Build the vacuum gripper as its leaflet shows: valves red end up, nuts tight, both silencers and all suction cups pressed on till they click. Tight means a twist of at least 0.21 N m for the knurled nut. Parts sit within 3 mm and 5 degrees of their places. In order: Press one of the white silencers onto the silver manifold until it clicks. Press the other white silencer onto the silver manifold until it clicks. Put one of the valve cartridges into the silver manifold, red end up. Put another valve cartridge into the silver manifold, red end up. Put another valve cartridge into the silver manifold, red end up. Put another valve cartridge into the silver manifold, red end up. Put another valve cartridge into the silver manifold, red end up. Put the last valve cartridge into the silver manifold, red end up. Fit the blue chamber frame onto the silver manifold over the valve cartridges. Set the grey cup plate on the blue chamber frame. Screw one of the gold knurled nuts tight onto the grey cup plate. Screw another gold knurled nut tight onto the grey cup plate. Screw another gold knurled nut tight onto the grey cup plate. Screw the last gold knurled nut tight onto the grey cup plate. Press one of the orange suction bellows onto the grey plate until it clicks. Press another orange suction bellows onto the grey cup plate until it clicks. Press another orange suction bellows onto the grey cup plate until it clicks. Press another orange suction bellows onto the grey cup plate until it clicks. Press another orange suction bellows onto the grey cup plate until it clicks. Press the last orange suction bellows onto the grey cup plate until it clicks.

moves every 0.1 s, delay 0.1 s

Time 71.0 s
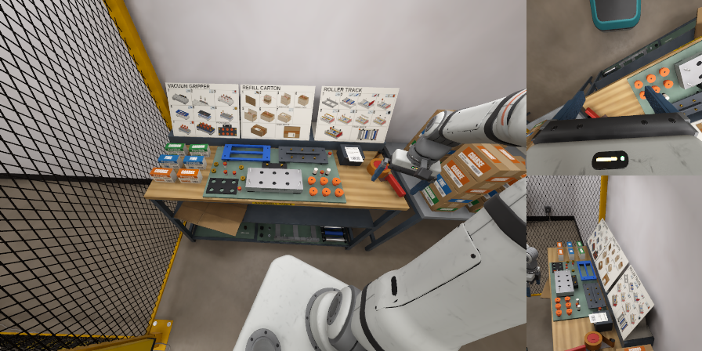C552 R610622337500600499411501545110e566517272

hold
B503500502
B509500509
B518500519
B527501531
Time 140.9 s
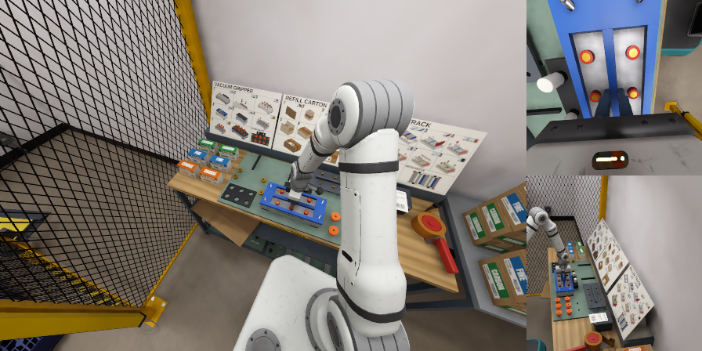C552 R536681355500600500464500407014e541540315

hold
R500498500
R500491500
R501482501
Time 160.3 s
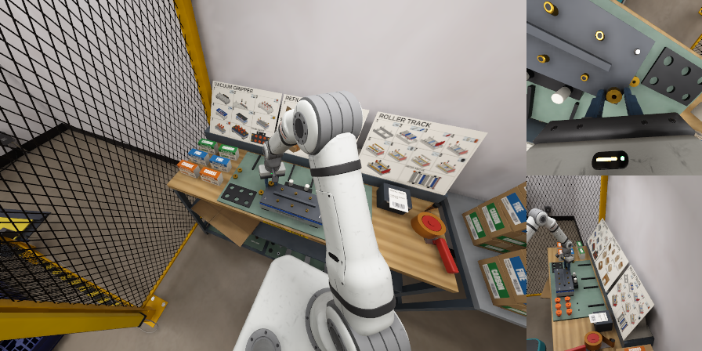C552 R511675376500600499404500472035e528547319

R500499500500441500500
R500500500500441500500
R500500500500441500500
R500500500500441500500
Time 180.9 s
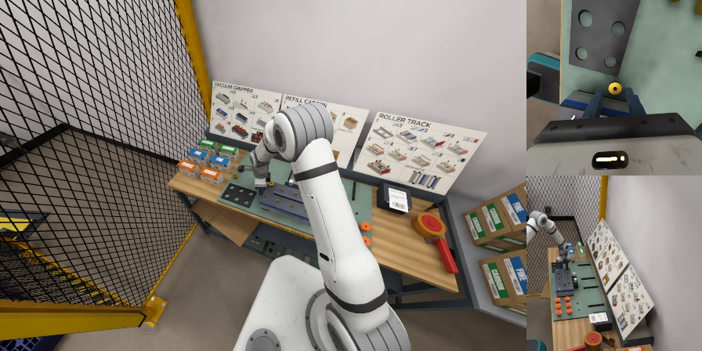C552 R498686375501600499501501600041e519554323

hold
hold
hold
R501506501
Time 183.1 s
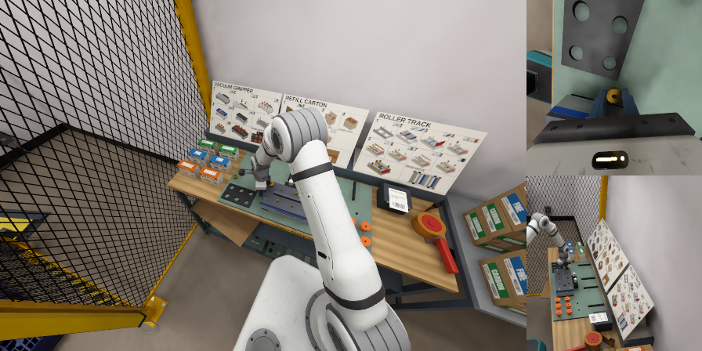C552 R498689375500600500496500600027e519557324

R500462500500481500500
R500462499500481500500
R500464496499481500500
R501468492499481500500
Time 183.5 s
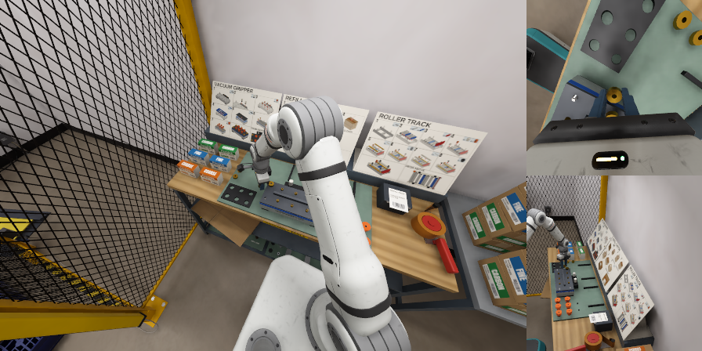C552 R498675375500600500470500596027e521548318

R502474489500481500500
R503481485500481500500
R504488480500481500500
R504496477500481500500
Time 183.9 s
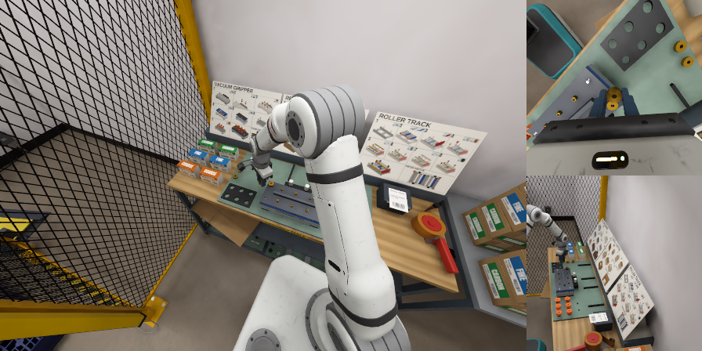C552 R499664371500600500446500584027e524540311

R505503474500481500500
R504509477499482500500
R503515483499483500500
R502516491500487500500
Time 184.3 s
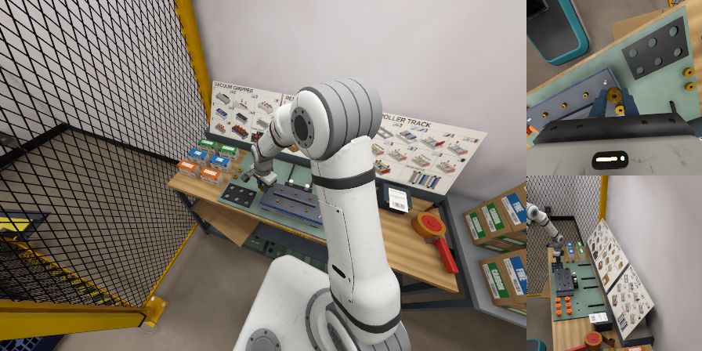C552 R501664362500600500427500569027e525536306

R501513496500491500500
R500507499500483500500
R500503500500463500500
R500500500500448500500
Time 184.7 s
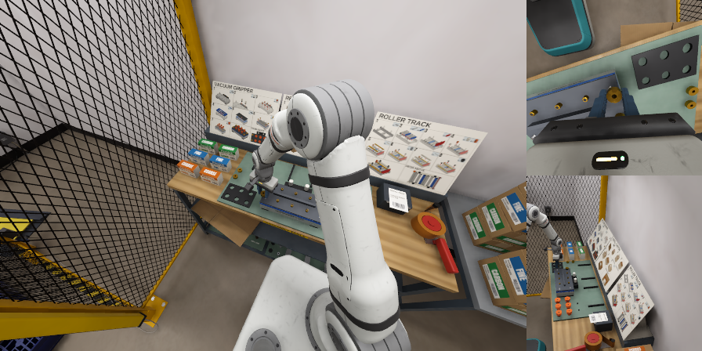C552 R501670359500600499414501550027e523538308

R500499500500442500500
R500499500500441500500
R500500500500441500500
R500500500500441500500
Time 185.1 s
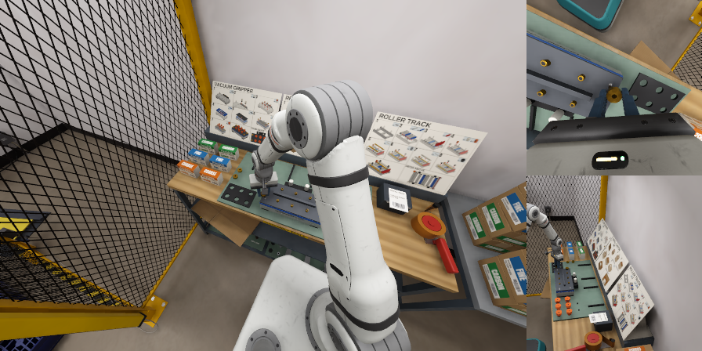C552 R501670359501600499403500475027e523538308

R500500500500441501500
R500499500500454501500
R500499500500476500500
hold
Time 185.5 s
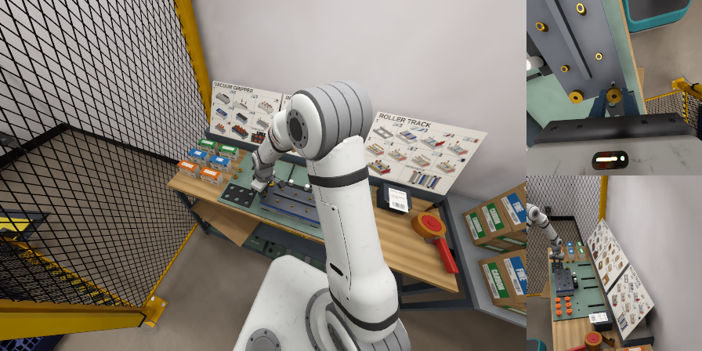C552 R501670359500600499448499414027e523538308

R500500499
hold
R502502499
R505505498
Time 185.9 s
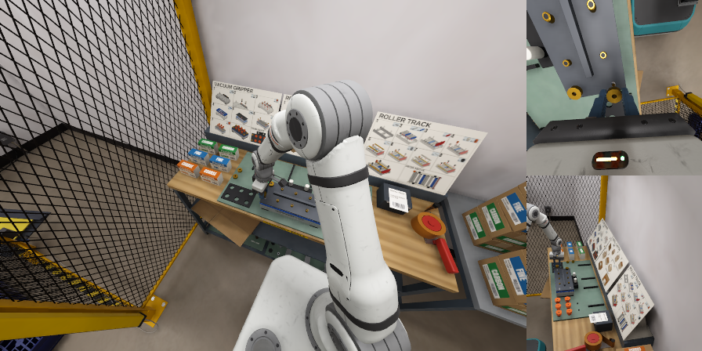C552 R501670359501600499454500411027e523538308

R506508497
R505509498
R502509499500499500500
R501509499
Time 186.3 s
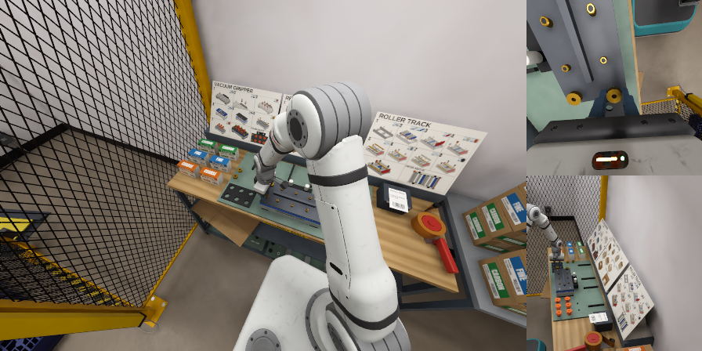C552 R503673358501600499454500411027e523539309

R500506500500512500500
R500503500500534500500
R500503500500550500500
R500503500500556500500
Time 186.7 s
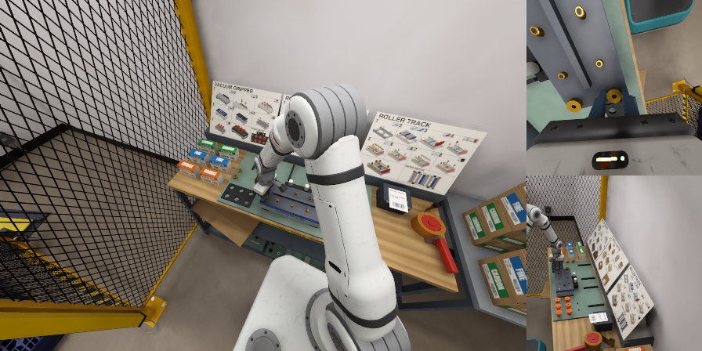C552 R503674358500600499438500422027e523540311

R501503500500557500500
R501503500500558500500
R501503500500558499500
R501503500500558499500
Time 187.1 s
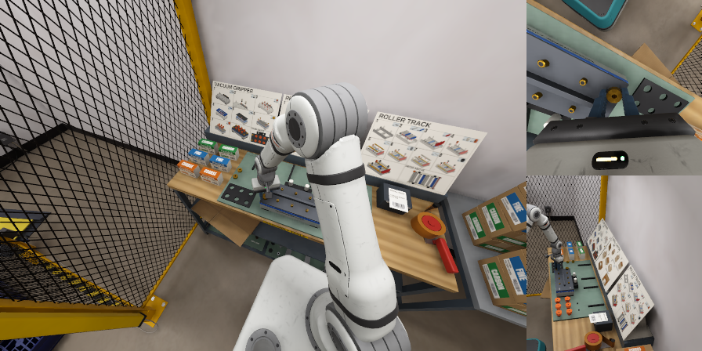C552 R503674358500600500401500490027e523540311

R501503500500557499500
R501503500500558500500
R501503500500558500500
R501503500500558499500
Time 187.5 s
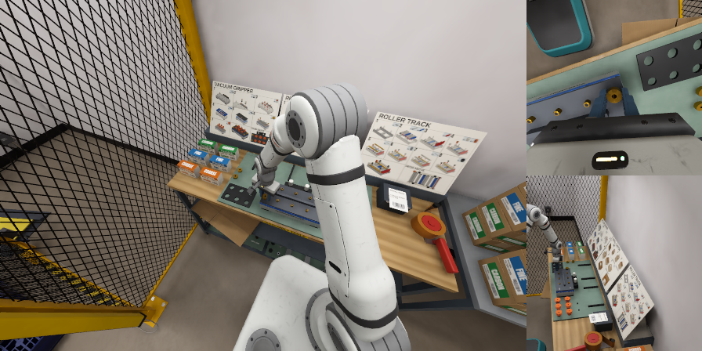C552 R503674358500600500424500565027e523540311

R501503500500557500500
R501503500500557500500
R501503500499558500500
R501503500499558500500
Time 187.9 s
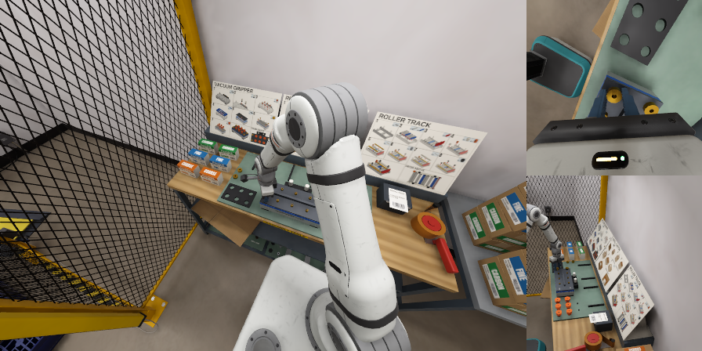C552 R504675358500600500493500600027e523540310

R501503499500558499500
R501503499500557499500
R501503499499545500500
R501503499499524500500
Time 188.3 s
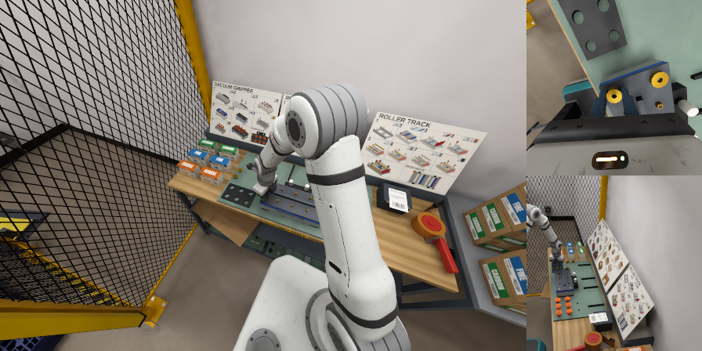C552 R503675358500600500567500574027e523540310

hold
hold
R501503499500501500500
hold
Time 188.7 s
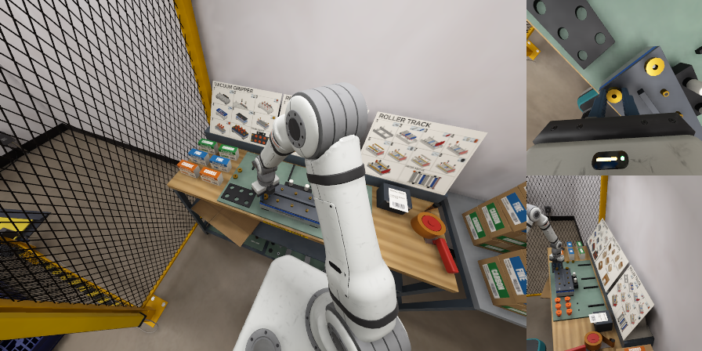C552 R503675358500600500581500558027e523540310

hold
hold
R501503499499500500515
R501503499499500500508
hold
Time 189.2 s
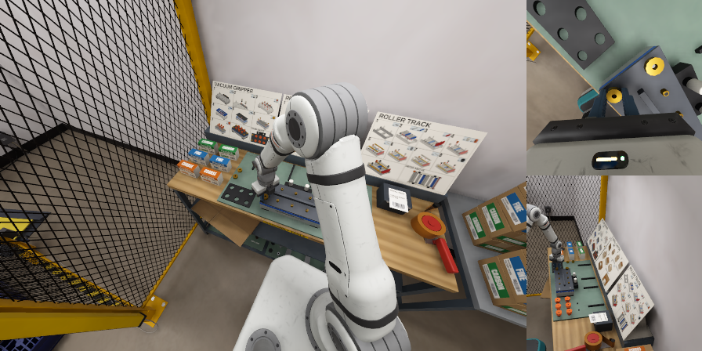C552 R503675358500600500582500558027e523540310

hold
R500499500500488500500
R500499501500466500500
R500499501500450500500
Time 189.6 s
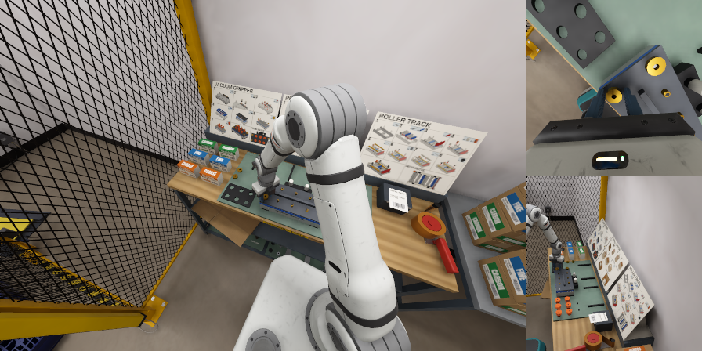C552 R504675357500600499578500562035e523540311

R500499500500444500500
R500499500500443500500
R500499500500443500500
R500499500500443501500
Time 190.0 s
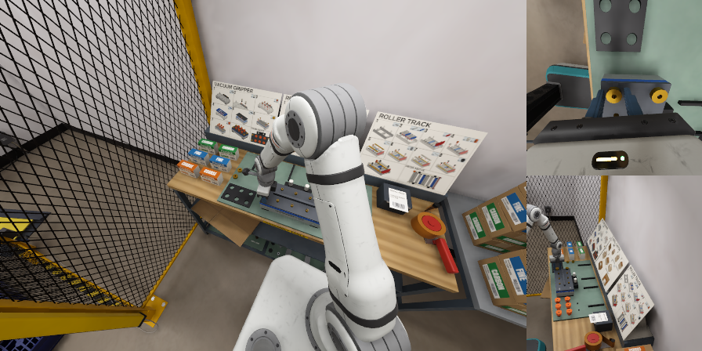C552 R504675358501600499515501599035e523540311

R500499499500443501500
R500499500500443500500
R500499500500443500500
R499499500500443500500
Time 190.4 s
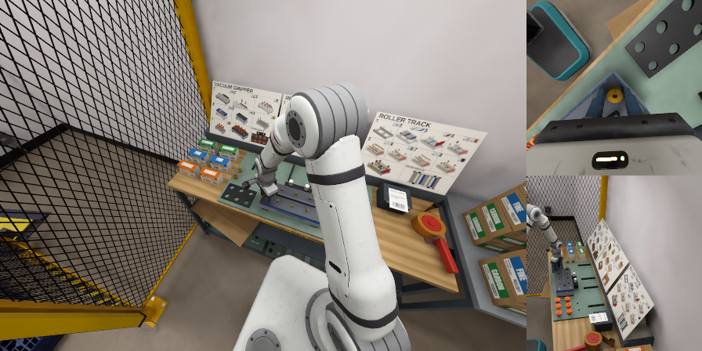C552 R504675358500600500439501579035e523540310

R500500500500443500500
R500500500500443500500
R500500500500443500500
R500500500500443500500
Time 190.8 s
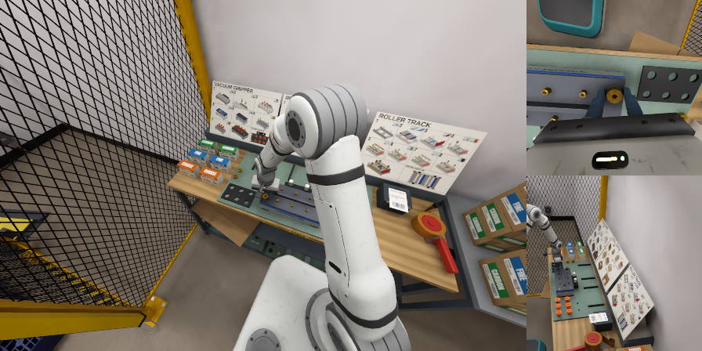C552 R504675358501600500401501511035e523540310

R500500500500443500500
R500500500500443500500
R500500500500443500500
R500500500500442500500
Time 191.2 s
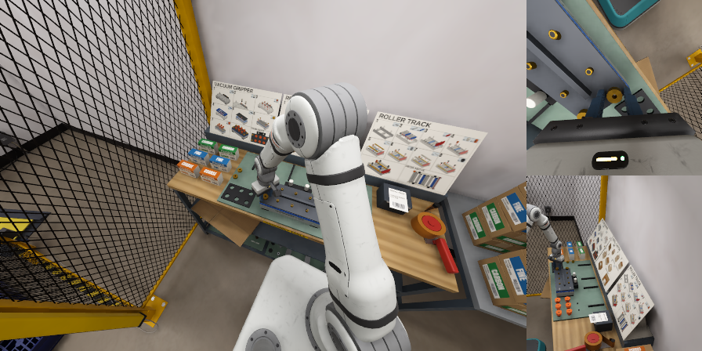C552 R504675358501600500418500443035e523540310

R500500500500442500500
R500500500500443500500
R500499499500443500500
R500499499500443500500
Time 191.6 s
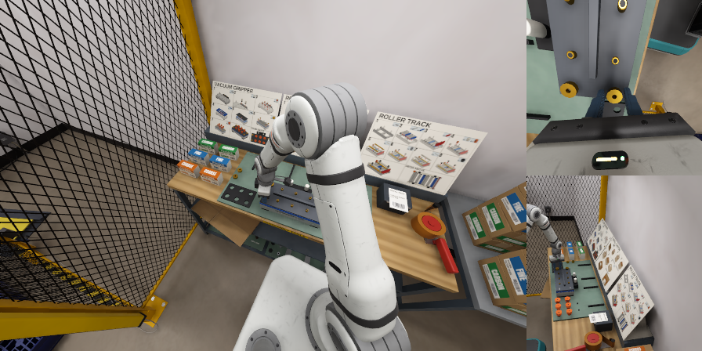C552 R504675358501600500495500400035e523540310

R500500500500443500500
R500500500500443500500
R500500500500443500500
R500500500500443500500
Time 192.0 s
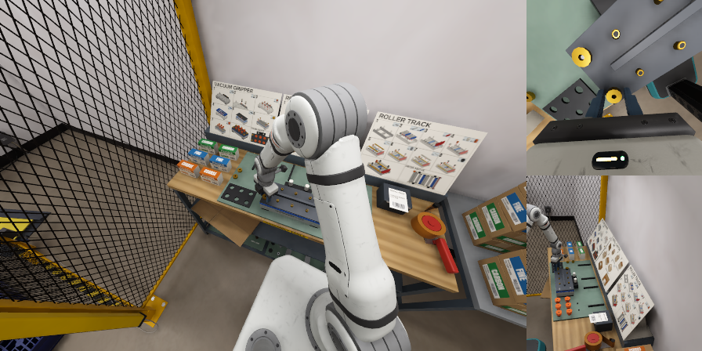C552 R504675358501600500569499427035e523540310

R500500500500443500500
R500500500500455500500
R500499500500477500500
R500500500500493500500
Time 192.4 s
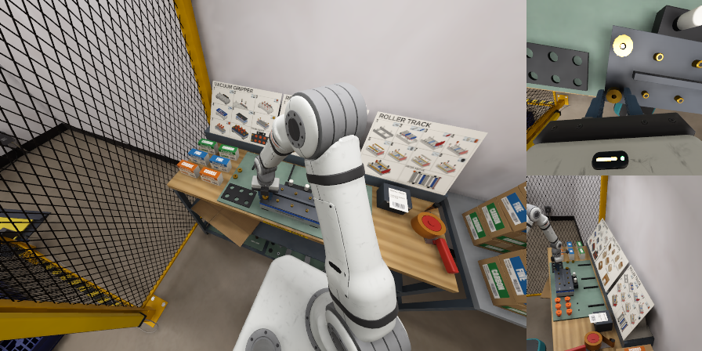C552 R504675358501600500600499494035e523540310

R500500500
hold
R500499500500501501465
hold
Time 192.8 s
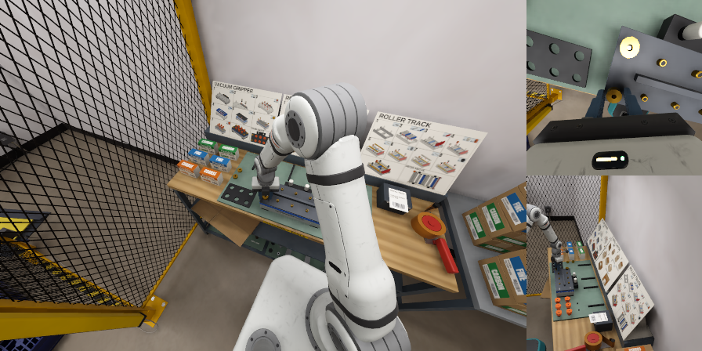C552 R504675358501600500600499500035e523540310

R500500500500500500500
hold
hold
hold
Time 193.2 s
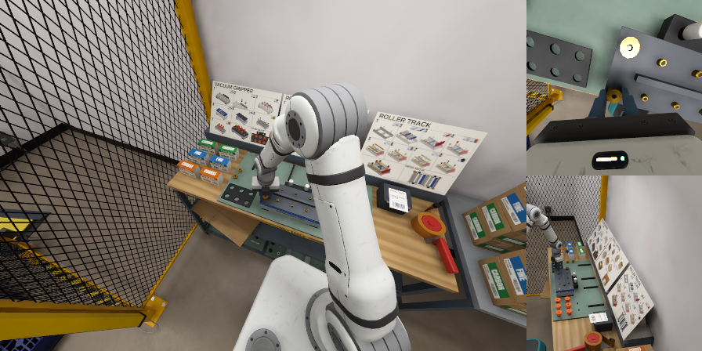C552 R504675358500600500600500500027e523540310

R501500500500512500500
R501500500500534500500
R501500500500551500500
R501500500500557500500
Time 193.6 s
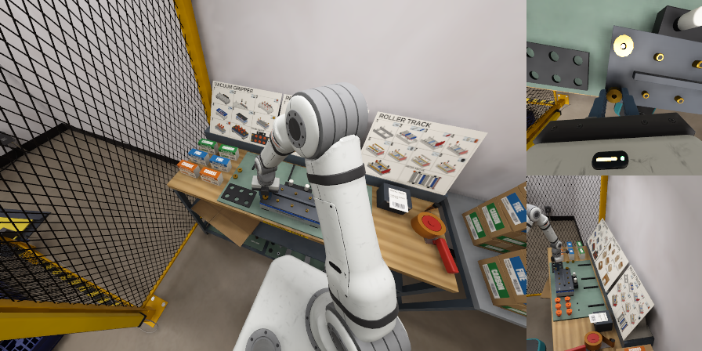C552 R504674358500600500598500480027e524540310

R501500500499557500500
R501500500499557500500
R501500500500557500500
R501500500500558499500
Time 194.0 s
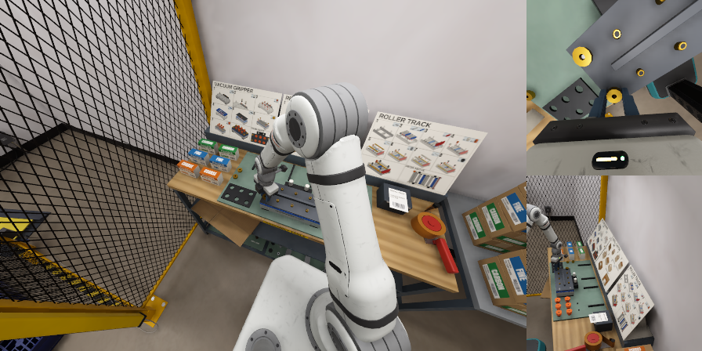C552 R504675358500600500553500415027e524540310

R501500500499558499500
R501500500499557500500
R501500500500557500500
R501500500499557500500
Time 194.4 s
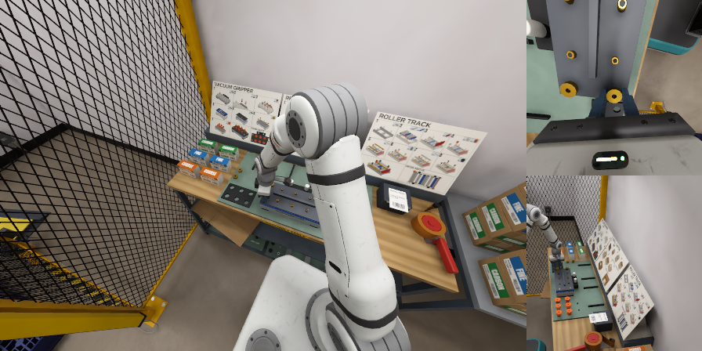C552 R504675358500600500475500403027e524540310

R501500500499558500500
R501500500499558500500
R501500500499557500500
R501500500499557500500
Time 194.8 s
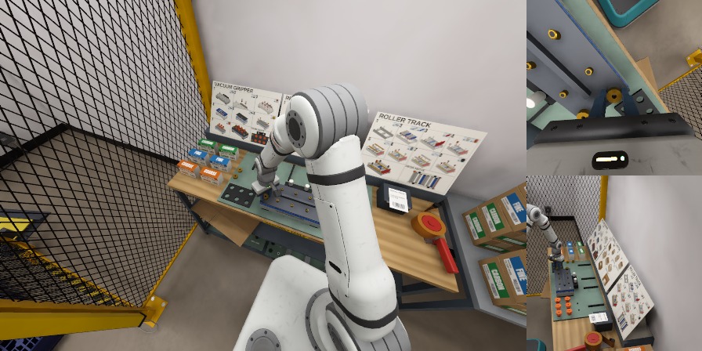C552 R504675358500600500412500452027e524540310

R501500500500557500500
R501500500500557500500
R501500500500557500500
R501500500500558500500
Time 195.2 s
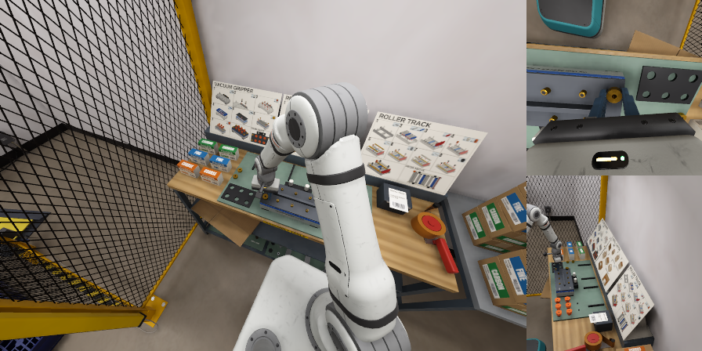C552 R504675358500600500404500530027e523540310

R501500500499558500500
R501500500499557500500
R501500500500557499500
R501500500500557499500
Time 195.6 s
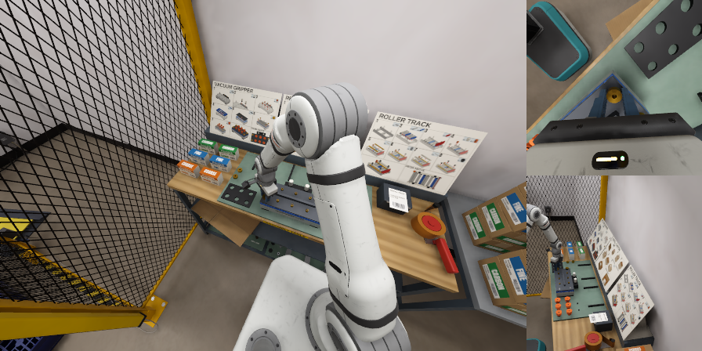C552 R503675358500600500456500590027e524540310

R501500500500558500500
R501500500500558500500
R501500500499557500500
R501500500499557500500
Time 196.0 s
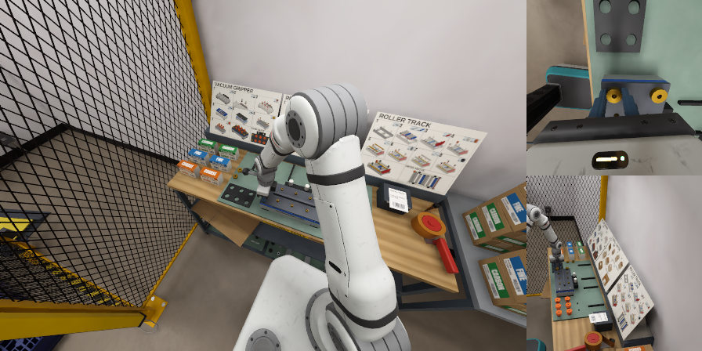C552 R504675358500600500535500594027e523540310

R501500500499545500500
R501500500500524500500
hold
hold
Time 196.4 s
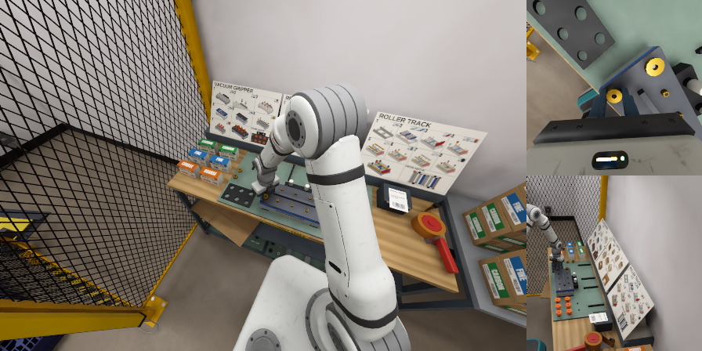C552 R504675358500600500582500557027e523540310

hold
R501500500500499500514
R501500500500499500508
hold
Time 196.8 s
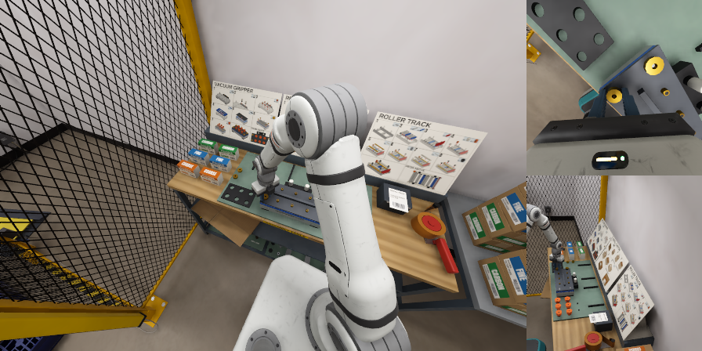C552 R504675358500600500583500556032e523540310

hold
R499500500500488500500
R500500500500466500500
R500499500500448500500
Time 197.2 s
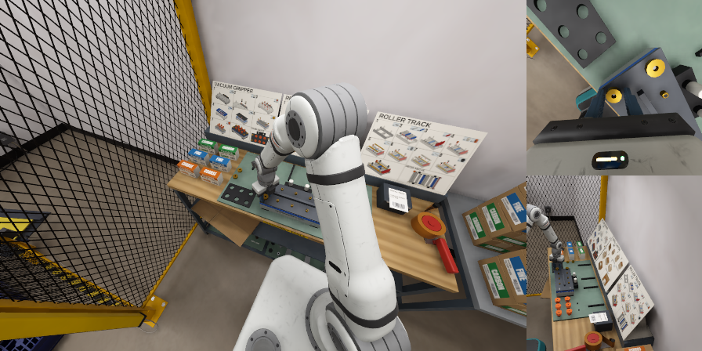C552 R504675358500600500576500565035e523540310

R500499500500442500500
R500499500500442500500
R500500500500442500500
R500500499500441500500
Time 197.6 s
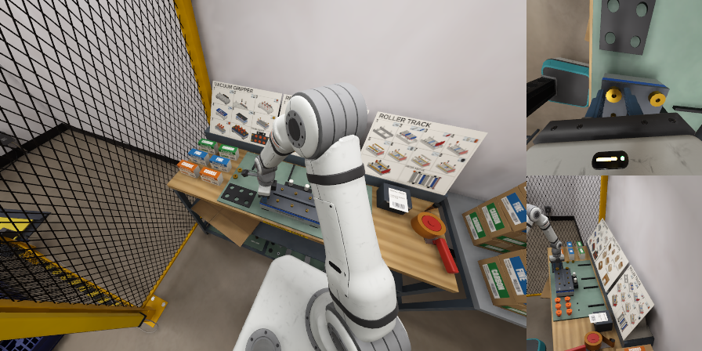C552 R504675358501600500505500600035e523540310

R500500499500441500500
R500500500500442500500
R500500500500442500500
R500500500500441500500
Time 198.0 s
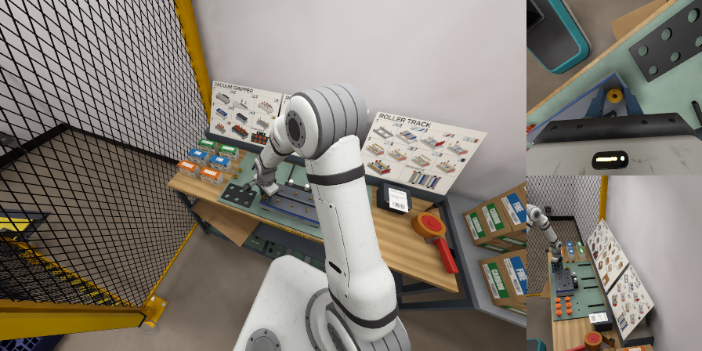C552 R504675358501600500430500571035e523540310

R500500500500441500500
R500500500500442500500
R500500500499442500500
R500499500499442500500
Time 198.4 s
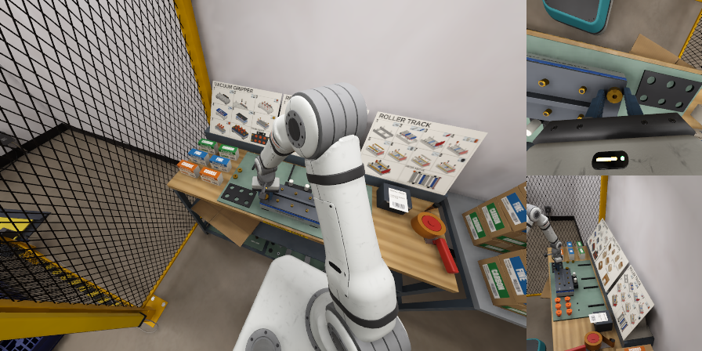C552 R504675358500600500400500496035e523540310

R500499500500441500500
R500500500500441500500
R500500500500441500500
R500500500500442500500
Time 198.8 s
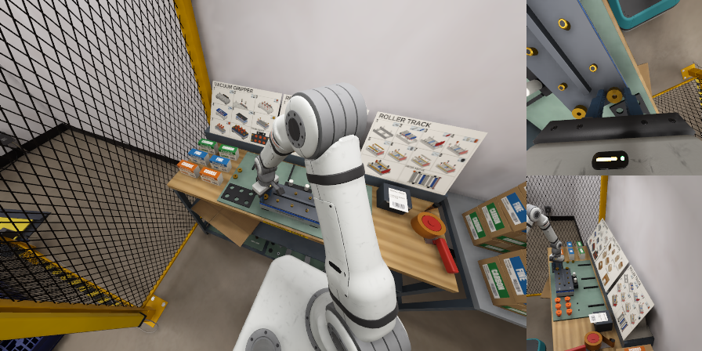C552 R504675358501600499436500423035e523540310

R500500500500442501500
R500500499500442500500
R500500500500441500500
R500500500500441500500
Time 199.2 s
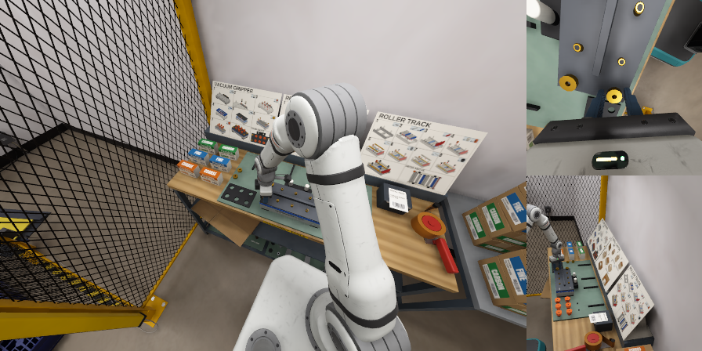C552 R504675358501600500512499401035e523540310

R500499500500442501500
R500500500500442500500
R500500500500442500500
R500500500500454500500
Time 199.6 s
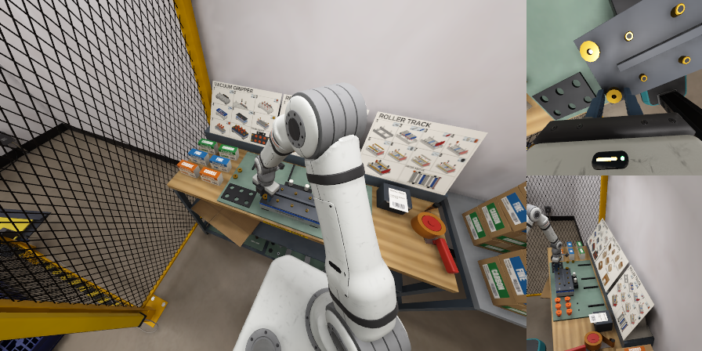C552 R504675358501600499582499442035e523540310

R500499500500476501500
hold
R500500500500499500500
hold
